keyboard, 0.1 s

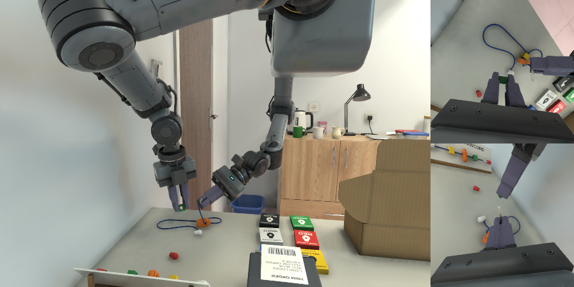R -35 308 765, -76 41 -50, -64 -61 47, 3. L -90 286 701, 11 98 17, 91 -17 38, 18. Base. Camera 380, 0 18 98, 100 0 0

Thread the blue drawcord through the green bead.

R> x3 L> d13 r7 w4 k3 l3 x18
